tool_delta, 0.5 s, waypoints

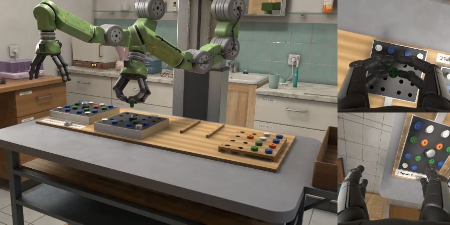R -474 219 1420, 0 100 0, 97 0 -23, 126, tips 18 -74 147, 18 74 147, -18 74 147, -18 -74 147. L -130 272 1217, -10 93 -36, -96 1 29, 5, tips 18 13 128, 18 -8 127, -18 -16 130, -18 16 130. Base. Camera 390, 1 24 97, 100 -3 0

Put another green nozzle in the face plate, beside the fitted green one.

R500500500500500500500 L484543544497500505501t500500500i500501499m500508496r500492496 B500500500
